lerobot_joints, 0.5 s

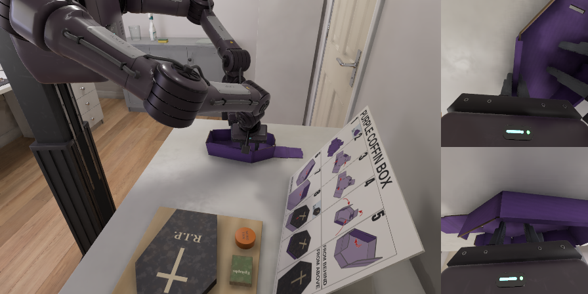R joints 61 22 -90 74 -46 -6 52, 509 33 818, 9 48 -87, -99 17 -1, 38. L joints 81 26 -115 88 -60 -7 -27, 458 114 819, 0 -2 -100, 3 -100 2, 9. Torso joints 793. Base. Camera 388 -748 1320, 2 84 -54, 100 -3 -2
{"right_j1.pos": 61.4, "right_j2.pos": 22.1, "right_j3.pos": -90.5, "right_j4.pos": 74.2, "right_j5.pos": -46.2, "right_j6.pos": -5.5, "right_j7.pos": 51.7, "right_grip.pos": 35, "left_j1.pos": 80.9, "left_j2.pos": 26.2, "left_j3.pos": -114.6, "left_j4.pos": 87.7, "left_j5.pos": -60.1, "left_j6.pos": -6.7, "left_j7.pos": -27.1, "left_grip.pos": 9, "t1.pos": 792.9, "forward.pos": 0.0, "left.pos": 0.0, "turn_left.pos": 0.0}

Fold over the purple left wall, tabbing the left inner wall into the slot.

{"right_j1.pos": 60.9, "right_j2.pos": 21.5, "right_j3.pos": -91.0, "right_j4.pos": 73.3, "right_j5.pos": -45.5, "right_j6.pos": -5.9, "right_j7.pos": 51.2, "right_grip.pos": 35, "left_j1.pos": 80.1, "left_j2.pos": 24.9, "left_j3.pos": -115.1, "left_j4.pos": 85.9, "left_j5.pos": -60.1, "left_j6.pos": -6.7, "left_j7.pos": -27.3, "left_grip.pos": 6, "t1.pos": 791.5, "forward.pos": 0.0, "left.pos": -0.1, "turn_left.pos": 0.0}
